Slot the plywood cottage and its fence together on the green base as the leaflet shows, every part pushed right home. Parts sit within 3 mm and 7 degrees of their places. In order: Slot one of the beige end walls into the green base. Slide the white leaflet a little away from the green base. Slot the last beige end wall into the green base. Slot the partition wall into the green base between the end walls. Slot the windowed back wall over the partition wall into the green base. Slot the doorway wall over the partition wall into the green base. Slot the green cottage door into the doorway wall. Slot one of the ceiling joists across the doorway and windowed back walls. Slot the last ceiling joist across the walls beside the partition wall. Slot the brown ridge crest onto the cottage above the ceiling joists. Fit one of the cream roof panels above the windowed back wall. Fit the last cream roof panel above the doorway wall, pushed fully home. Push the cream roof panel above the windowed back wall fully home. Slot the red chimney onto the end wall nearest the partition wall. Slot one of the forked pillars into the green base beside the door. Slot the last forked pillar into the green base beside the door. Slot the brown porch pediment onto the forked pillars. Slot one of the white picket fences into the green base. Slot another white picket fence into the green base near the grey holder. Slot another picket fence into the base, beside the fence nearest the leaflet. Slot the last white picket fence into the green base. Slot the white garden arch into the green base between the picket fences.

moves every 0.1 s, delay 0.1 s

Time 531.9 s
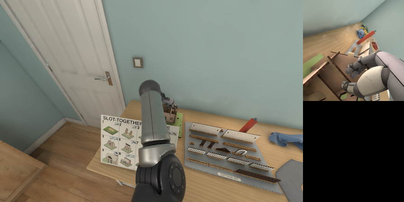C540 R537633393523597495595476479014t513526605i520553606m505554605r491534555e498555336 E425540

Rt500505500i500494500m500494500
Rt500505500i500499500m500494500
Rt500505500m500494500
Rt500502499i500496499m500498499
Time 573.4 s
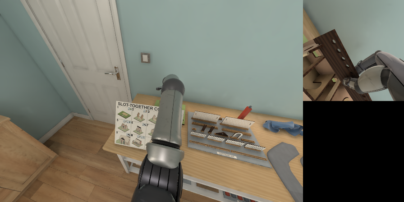C540 R542623424527596497527496596000t513533604i515544605m507544605r491536547e520551334 E425540

hold
Rt502527487i500486494m497487493
hold
R501503499t501528486i500485493
R502504499t502528485i501483491m498488493
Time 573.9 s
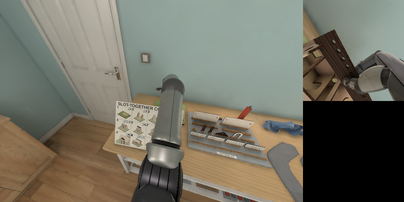C540 R542623424527596497527496596000t512533604i514544605m505544605r491536547e520551334 E425540

R502505499
R501506499i500485493
R500507499i498489495m497486492
R500507499
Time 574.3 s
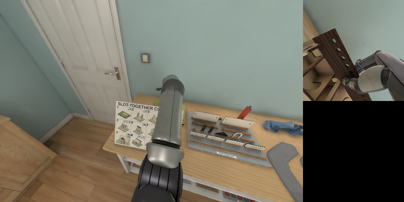C540 R542623425527596497527495596000t513533604i519544605m508544605r491536547e520552334 E425540

R500507499
R500506499i499487493m499488493
R500499499
Rt502527486i498488494
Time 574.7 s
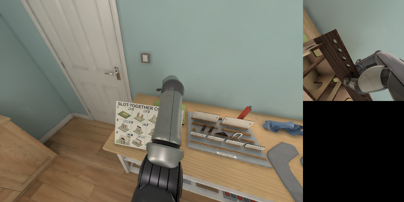C540 R542624425527596497527495596000t512534604i522544605m506544605r491536547e520553335 E425540

Ri495494498m496485491
hold
hold
Rt502527486i496490496m497486492
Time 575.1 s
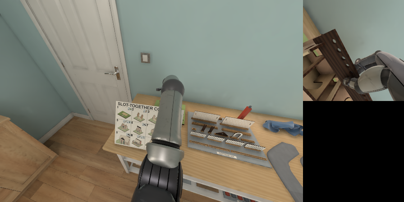C540 R542624424527596497527496596000t512534604i521545605m506544605r491536547e520552334 E425540

R500500499i496489495
R500501499
hold
Ri497488494
hold
Ri498487494
Ri499485493
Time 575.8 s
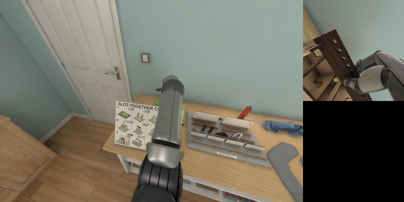C540 R542624424527596497527496596000t512534604i518544605m506544605r491536547e520552334 E425540

hold
Rt502523489i499488494m498488493
Rt500509497i499496498m499495498
Rt500499500i499501500m501501500
Rt500498500i498502500m502502500
Rt500497500i499503500m501503500
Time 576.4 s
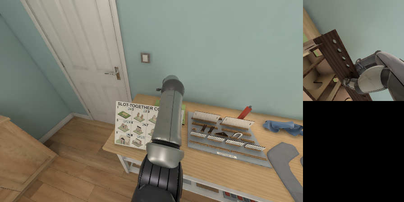C540 R542624424527596497527496596000t512533605i519545605m505545606r491536547e520552334 E425540

Rt500497500i499504500m500504500
Rt500492499i500509500m500509499r500499503
Rt500494500i501507501m499507500r500499504
Ri501505500m499505500r500499504
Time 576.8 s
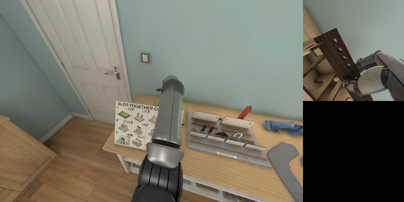C540 R542625424527596497527496596009t512529604i518550605m506550605r491536547e520552334 E425540

Ri501501500r500499505
Rr500499504
Ri501500500r500499504
hold
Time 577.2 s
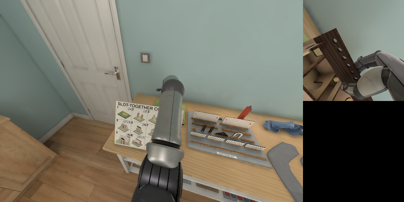C540 R542625424527596497527496596018t512524604i519554605m505555605r492535553e520552334 E425540

hold
R499498499
R499493499
R500487499
R500480498
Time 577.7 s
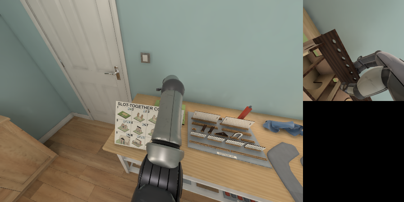C540 R542624424527596497527496596018t512524605i520554605m505555605r492534555e520552334 E425540

R499474498
R499468498
R498464498
R494464495500500501500
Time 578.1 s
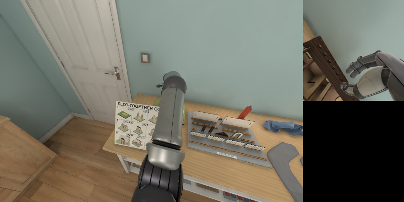C540 R542615424527596497527496596018t512524605i520554605m505555605r492534555e521548332 E425540

R489467492
R484476489501500504500
R482485487501500506500
R486493489501500506500
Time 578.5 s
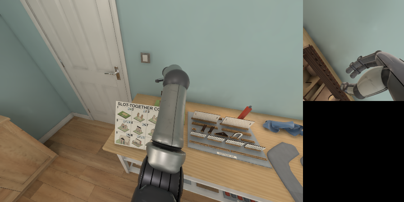C540 R538605422524597497527496596018t512524605i520554605m505555605r492534555e521540329 E425540

hold
hold
R499499499
hold
hold
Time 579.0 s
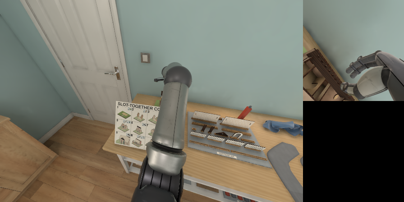C540 R536604420520598498527497596018t512524605i520554605m505555605r492534555e521537326 E425540

hold
Re511505500
Re520509499
Re525512499
Re524514499
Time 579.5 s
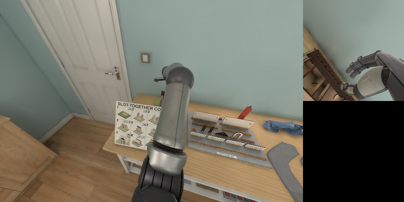C540 R536604420520598498527497596018t512524605i520554605m505555605r492534555e524538326 E425540

Re524516499
Re523517499
Re522519500
Re521522500
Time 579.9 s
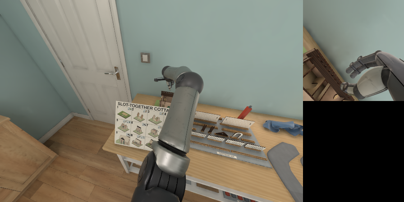C540 R536604420520598498527497596018t512524605i520554605m505555605r492534555e532542325 E425540

Re519524501
Re517525501
Re515526502
Re513527502
